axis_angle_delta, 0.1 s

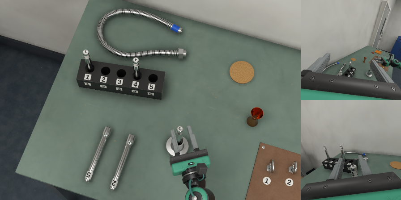R 488 -320 236, 94 34 -2, 34 -94 0, 40. L 595 215 485, 41 -91 -7, -91 -41 -3, 110. Camera 44 -288 1675, 35 5 -94, 11 -99 -1

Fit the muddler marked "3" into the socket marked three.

right position: 0.2 0.2 -0.6
left position: 0.0 0.1 0.0; rotation: -0.28 -0.96 -0.02 0.1
